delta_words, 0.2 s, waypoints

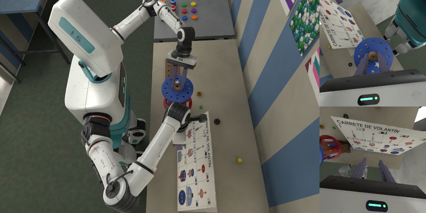R 8 911 339, 0 100 0, -4 0 -100, 48. L 11 928 635, -17 90 -40, -92 0 40, 33. Base. Camera 1226, -7 87 49, 100 8 0

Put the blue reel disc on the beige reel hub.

R near 1 L down 8 tipaway 0 close 9 B500500500
